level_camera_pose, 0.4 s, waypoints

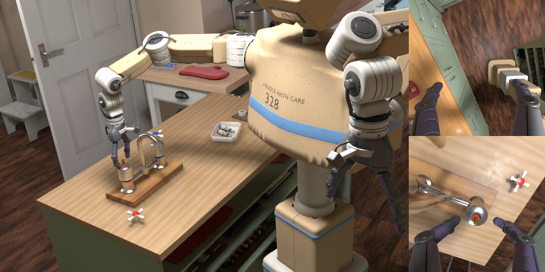R -380 856 1556, 0 100 0, -25 -1 -97, 62, tips 0 -40 146, 0 39 147. L 223 531 718, -2 100 -2, -59 0 81, 126, tips 0 75 146, 0 -74 147. Base. Camera 1015, -5 45 89, 99 10 0
R405714639500600500475499403062t500500500i500500500 L556633429498600498441500581126t500500500i500500500 B500500500

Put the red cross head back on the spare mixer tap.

R408708627500600500485500401063i500501500 L556633429498600499441500581126
